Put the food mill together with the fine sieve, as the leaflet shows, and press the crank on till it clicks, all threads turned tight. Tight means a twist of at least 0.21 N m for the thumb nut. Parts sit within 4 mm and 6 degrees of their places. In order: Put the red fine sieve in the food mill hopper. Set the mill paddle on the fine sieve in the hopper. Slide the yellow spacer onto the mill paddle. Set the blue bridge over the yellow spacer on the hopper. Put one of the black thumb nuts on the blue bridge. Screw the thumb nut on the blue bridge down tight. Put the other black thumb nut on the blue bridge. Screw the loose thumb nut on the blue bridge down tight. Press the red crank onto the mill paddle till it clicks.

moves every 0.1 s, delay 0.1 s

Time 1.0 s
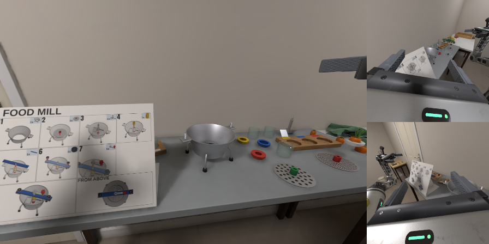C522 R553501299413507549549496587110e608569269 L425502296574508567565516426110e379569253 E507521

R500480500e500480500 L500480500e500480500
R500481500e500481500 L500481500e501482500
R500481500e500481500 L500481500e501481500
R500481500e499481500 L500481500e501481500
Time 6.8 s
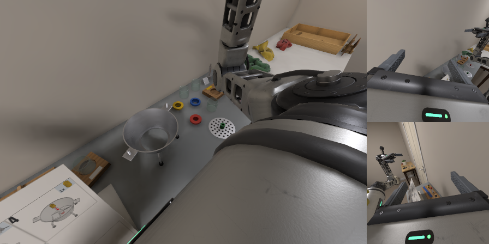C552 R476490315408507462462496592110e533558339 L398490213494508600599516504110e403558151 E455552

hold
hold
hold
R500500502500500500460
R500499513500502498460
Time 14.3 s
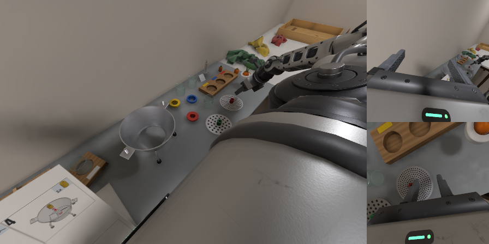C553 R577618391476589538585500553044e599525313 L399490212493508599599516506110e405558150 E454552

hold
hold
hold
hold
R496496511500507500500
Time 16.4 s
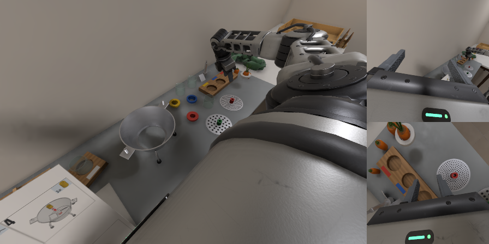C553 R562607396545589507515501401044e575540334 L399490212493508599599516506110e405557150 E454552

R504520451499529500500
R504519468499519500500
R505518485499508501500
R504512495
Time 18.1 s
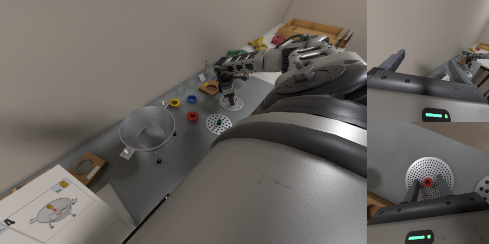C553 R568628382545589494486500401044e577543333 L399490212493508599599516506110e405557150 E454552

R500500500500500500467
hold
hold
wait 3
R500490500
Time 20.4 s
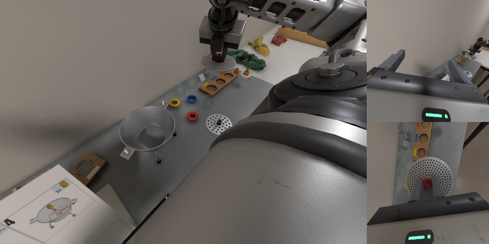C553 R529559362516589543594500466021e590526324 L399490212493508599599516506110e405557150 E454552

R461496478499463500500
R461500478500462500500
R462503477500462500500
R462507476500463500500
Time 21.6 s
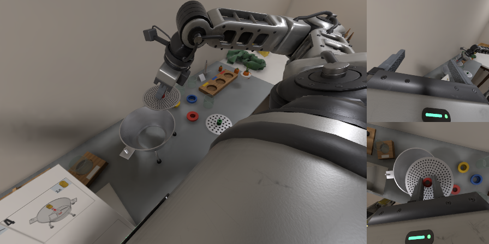C553 R478577328455589507514500599021e572538336 L399490212493508599599516506110e405557150 E454552

R472543478500469500500e471525509
R481539485500478500500
R490534491500488500500
R496527497500495500500
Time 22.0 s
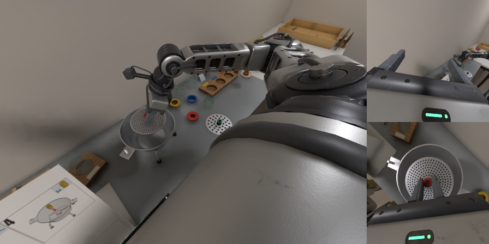C553 R467595320456589488474500597021e563548338 L399490212493508599599516506110e405557150 E454552

R499519499
R501510500
hold
hold
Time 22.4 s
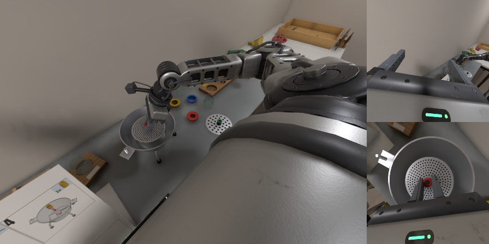C553 R467603320456589487472500596021e562550338 L399490212493508599599516506110e405557150 E454552

R500499501
hold
hold
hold
R500508500
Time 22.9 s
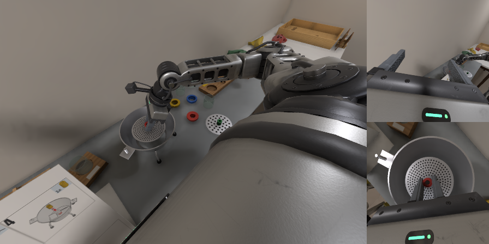C553 R467602320456589487472500596021e562550338 L399490212493508599599516506110e405557150 E454552

R500516500
R500524500501500500500
R499527501
R500523500
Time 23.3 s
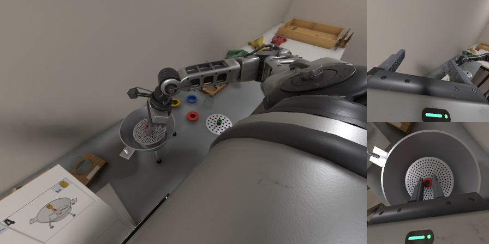C553 R467609320456589488472500596021e562552337 L399490212493508599599516506110e405557150 E454552

R500515500
R500510500
R501509500
hold
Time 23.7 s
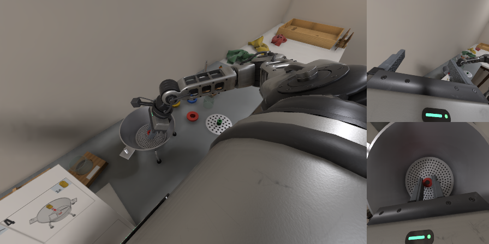C553 R467617320456589488472499596021e561556336 L399490212493508599599516506110e405557150 E454552

hold
hold
R500500500500500500523
hold
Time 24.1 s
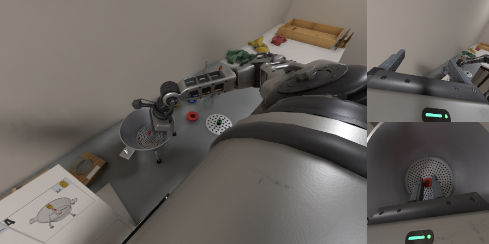C553 R467618320456589488472500596026e561556336 L399490212493508599599516506110e405557150 E454552

hold
hold
R500499500
R501491501
R503480502
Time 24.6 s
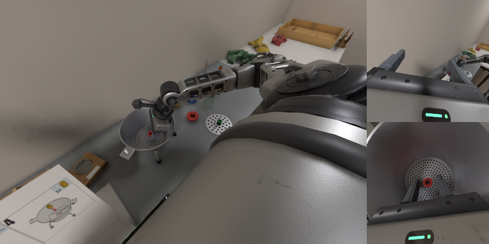C553 R467617320456589487472500596044e561556336 L399490212493508599599516506110e405557150 E454552

R507467503
R511459505500502500496
R519459512500506501500
R529466520500511502500
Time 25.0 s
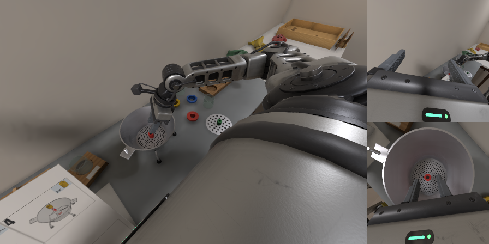C553 R472600323455589490476499597040e569546336 L399490212493508599599516506110e405557150 E454552

R539479530499516503500
R546491538499521504500
R547496544500523505500
R546498547501524504500
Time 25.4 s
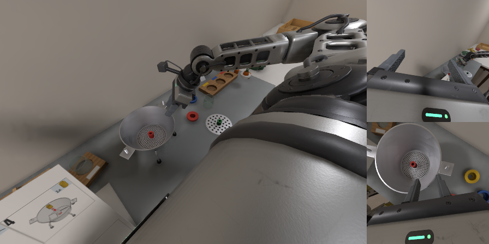C553 R491594339449586503505499600040e588529326 L399490212493508599599516506110e404557150 E454552

R543499550501524504500
R540500552501524504500e515481481
R538500555501524504500e511490486
R536499557502525504500
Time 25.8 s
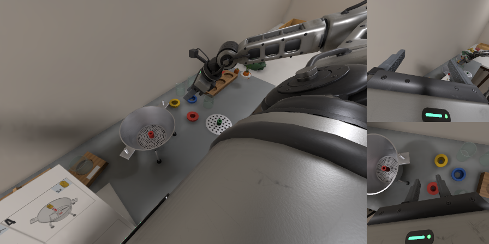C553 R508594362448582524541500591040e595520317 L399490212493508599599516506110e405558150 E454552

R535499558503525504500
R533499559503525503500
R530500560503525503500
R527499561503524503500
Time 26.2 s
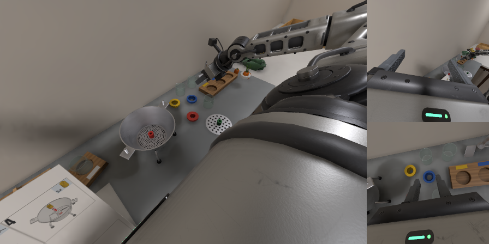C553 R523594387457578545572500570040e594520318 L399490212493508599599516506110e405558150 E454552

R524499563504524502500
R521499564504525502500
R517499565504525502500
R514499565505523501500
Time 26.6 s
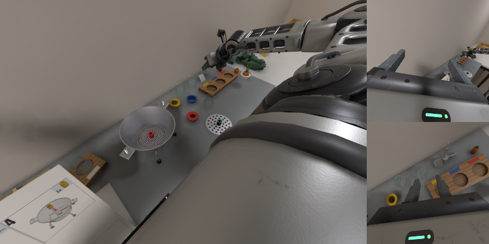C553 R533593415474574562592500539040e587530326 L399490212493508599599516506110e405558150 E454552

R510502558504520501500
R507506548503516501500
R502510531502510500500
R499512516
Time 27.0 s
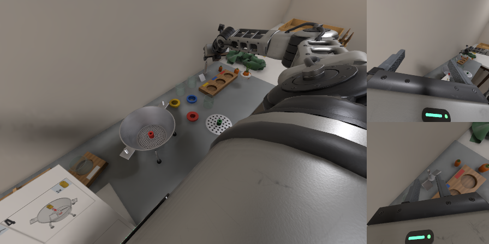C553 R536596436488571569599500517040e574541334 L399490212493508599599516506110e405558150 E454552

R498508506
hold
hold
hold
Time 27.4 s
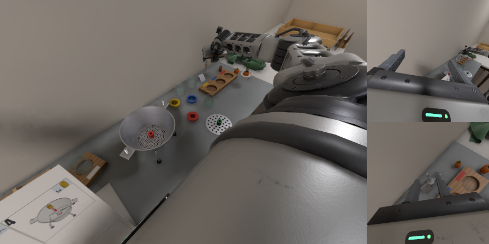C553 R536598437489571570599500516040e572543335 L399490212493508599599516506110e405558150 E454552

hold
R499506504
R499514508
R498520512
R498523513
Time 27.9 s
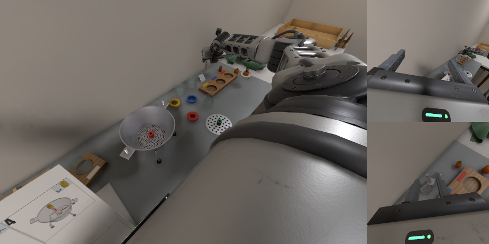C553 R536602440489571570599500516040e567546337 L399490212493508599599516506110e405558150 E454552

R497522513
R498520511501500500500
R498515509
R499511507
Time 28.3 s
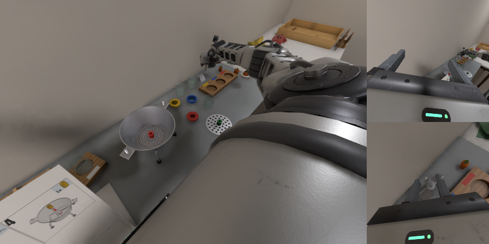C553 R535610444489571570599500516040e559551339 L399490212493508599599516506110e405558150 E454552

R499506504
hold
hold
R500500500500500500467
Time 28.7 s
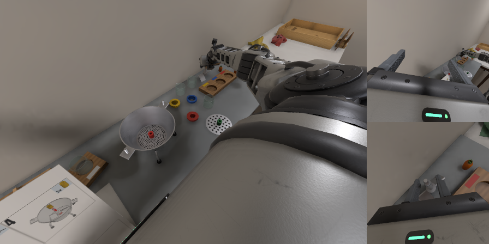C553 R534613446489570570599500516040e553553340 L399490212493508599599516506110e405558150 E454552

hold
hold
hold
hold
hold
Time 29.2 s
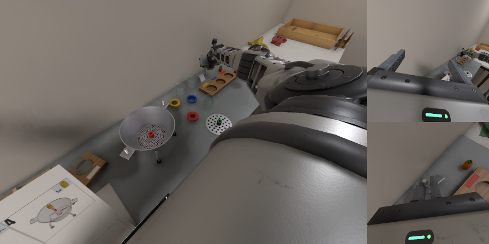C553 R534613446489570570599500516013e553553340 L399490212493508599599516506110e405558150 E454552

R500491500 L501500508498503501460
R499479499 L503499518495506502460
R496464494500499501500 L507498532491511504460
R491455487500497501500e535472496 L509500543487515506469
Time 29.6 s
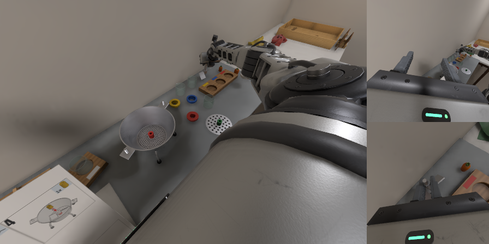C553 R534607446489571570599500516013e556551340 L400490217499513599598518499061e404555149 E454552

R486455481500496500500e532473495 L506505545484513507500
R482460476500495500500 L502510542483510507500
R479460473500494500500 L493516536481506505500
R477456469500493500500 L476526526478500504500e515429498
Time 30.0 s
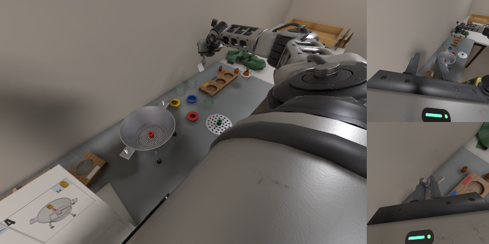C553 R526586435483571569597500524013e572539336 L401494238514542590594524474040e408520138 E454552

R473453466500493501500 L462534513478495502500e507450509
R469453463500492501500 L455537497482492498500
R467456460500491500500 L454535484488490495500
R466460456500490500500 L457536477493490493500
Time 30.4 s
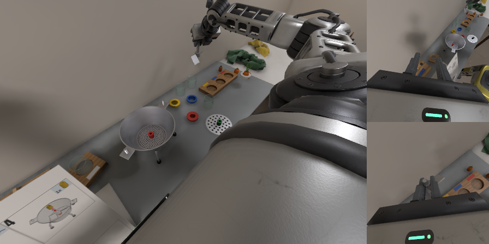C553 R515570421476570567594500533013e578534333 L385507239508563577596516476040e410507141 E454552

R464467454500490500500 L462536475495491492500
R463477452500490500500 L469534478497493492500
R461484450500489501500 L478528483498495493500
R460490448500488501500 L486520489499497495500
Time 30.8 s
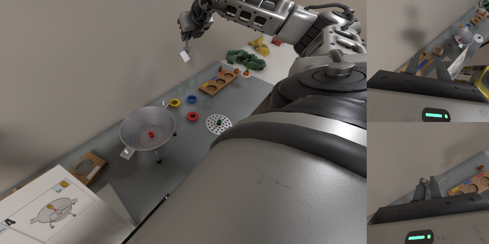C553 R498557398466570562588500548013e580532332 L369523229507567574599502488040e407519140 E454552

R459494447500488500500 L492511494
R458498447500489500500 L497505498
R458500447500489501500 L499501500500499500500
R460502447500489500500e480505512
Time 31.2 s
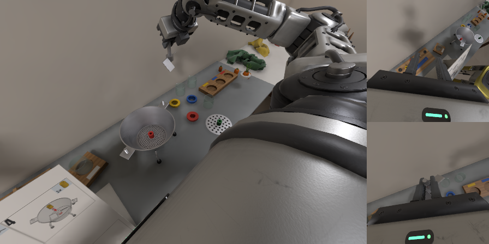C553 R480556375455570556578500562013e575534335 L367527228508567574599500490040e407522140 E454552

R461504448500489500500
R460505448500489500500
R460508446499488500500
R460508446500488500500
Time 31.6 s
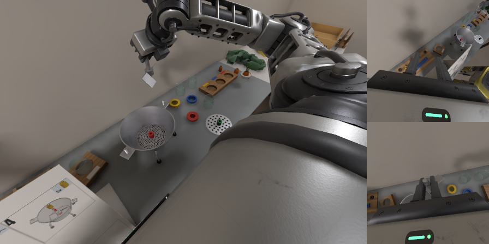C553 R463558352447570547567500575013e561538341 L367527228507567574599500490040e407522140 E454552

R462507449500489500500
R465507453500490500500e457508507
R471506460500492501500
R480503472500494501500
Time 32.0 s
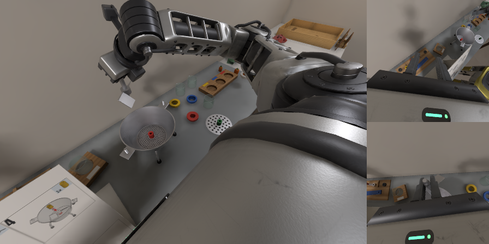C553 R450561334441570540556500583013e546541344 L367526228507567574599500490040e407522140 E454552

R489502485
R496501494
R499500499
hold
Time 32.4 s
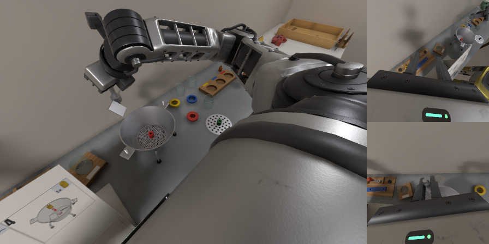C553 R445562328439570538553500585013e537543344 L367526228507567574599500490040e407522140 E454552

hold
B500500499
B498500494
B496500485
L501499499 B494500476
R501499500 L501499500 B492500468
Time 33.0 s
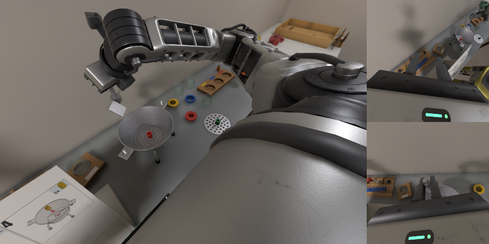C553 R445562328439570538553500585013e539543343 L367526228507567574599500490040e406522141 E454552

R501499500 B491500460
L501500501 B489501453
B487501446
R501500500 B485501439
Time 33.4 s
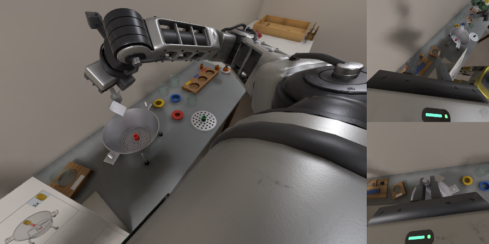C553 R445562328439570538553500585013e541543343 L367526228507567574599500490040e406522141 E454552

B484501434
B483501429
L500500500500501500500 B482501425
B481501422
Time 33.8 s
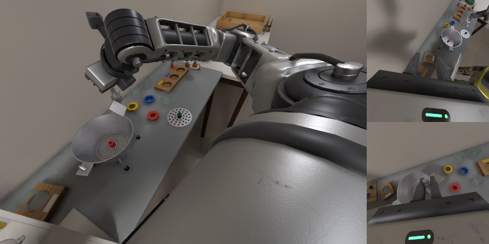C553 R445562328439570538553500585013e538543344 L367526228507567574599500490040e407521140 E454552

R501499500 B481501420
B481502419
L499500500 B480502419
B480502419
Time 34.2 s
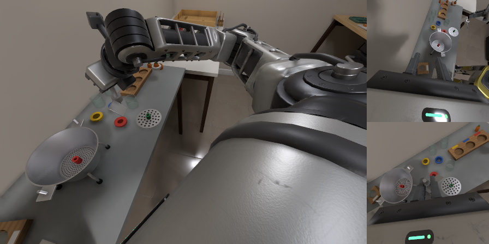C553 R446562328439570538553500585013e543543342 L367526228508567574599500489040e405520142 E454552

B481501420
B482501423
B483501427
B484501432
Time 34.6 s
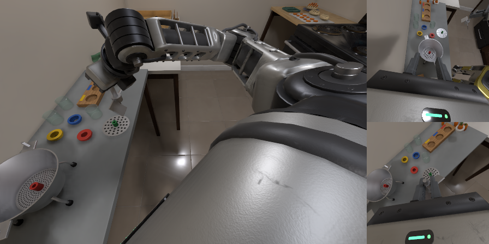C553 R446562328439570538553500585013e538543344 L367526228508567574599500489040e407520140 E454552

B485501436
B486501442
L500500499 B487501449
R499499499 B489500456
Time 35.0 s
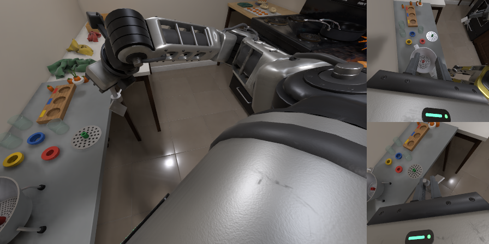C553 R446562328439570538553500585013e541543343 L367526228508567574599500489040e406521141 E454552

B491500463
R499500500 B493500471
L500500499500499500500 B496500480
B498500489
